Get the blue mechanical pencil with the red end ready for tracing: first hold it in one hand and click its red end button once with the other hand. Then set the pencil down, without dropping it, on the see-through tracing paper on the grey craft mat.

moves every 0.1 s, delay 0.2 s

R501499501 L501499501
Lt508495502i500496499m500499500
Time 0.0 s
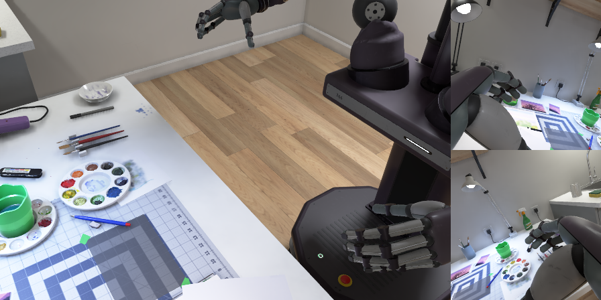C539 R504615507477547415403479514114t515476637i521609641m504609641r487610636l472611618e588522556 L558624358421547540558533574114t515524637i521391641m504391641r487390636l472389618e652535395

Lt538472503i502482494m500491500r500495499l500499500
Lt565435490i503471487m500467495r498482496l497494496
Lt559405465i505462476m500459490r497467489l494487491
Lt514396448i503476483m500456478r495461480l490479483
L501499500t480426458i502488490l490480481
Li501492492m500490491r498488490l494491491
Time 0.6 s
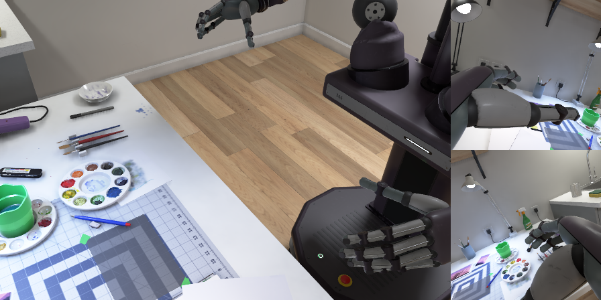C539 R504615507477547415403479514114t515476637i521609641m504609641r487610636l472611618e588522556 L558624358421547540558533574060t592420604i526349618m504343629r484354624l466377611e652534395

Lt486489495i501496496m500502502r499495495l497496496
Lt495504507i502508508m500536522r500512510l499502501
Lt490512515i503520517m501605515r504574526l502531516
Lt481520517i502533523m502627459r509622490l512584506
Lt474520513i501526516m501584428r508603435l517594460
